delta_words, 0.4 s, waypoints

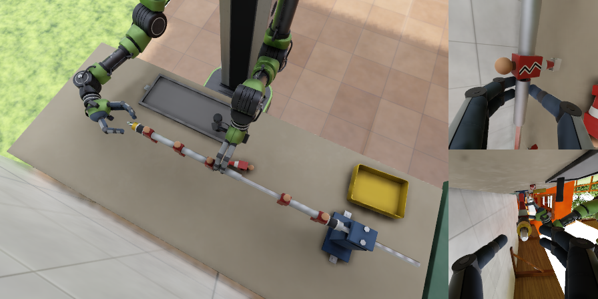R -351 761 385, 89 0 -45, 45 0 89, 52, tips 0 -35 145, 12 34 146, -12 34 147. L -13 758 222, -40 47 -79, 21 88 42, 17, tips 0 16 144, 12 -18 146, -12 -18 146. Base. Camera 889, -1 94 35, 100 1 0

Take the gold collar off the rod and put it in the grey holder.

R right 2 near 1 tipaway 0 open 1t500499500i500500500m500500500 L right 0 close 15t500487495i500513496m500513496 B500500500
